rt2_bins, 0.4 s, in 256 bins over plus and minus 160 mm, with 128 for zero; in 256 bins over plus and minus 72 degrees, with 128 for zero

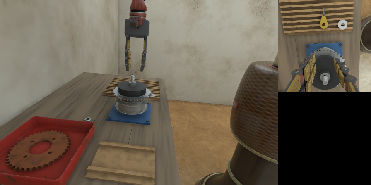R 655 113 189, 0 1 -100, -99 -17 0, 44. Camera 465 744 356, 23 -89 -40, -96 -28 6

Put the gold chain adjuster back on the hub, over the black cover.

0 137 72 87 128 128 127 163
